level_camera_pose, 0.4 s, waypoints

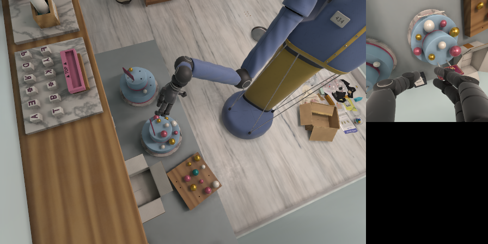R -55 965 414, -42 87 -25, 10 -23 -97, 31, tips 0 -28 177, 15 26 178, -15 26 178. Base. Camera 1262, 7 94 33, 100 -7 0
R486741354458587475510477403031t500500500i500500500m500500500 B500500500

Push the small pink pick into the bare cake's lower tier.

R506741323471585457549475417031
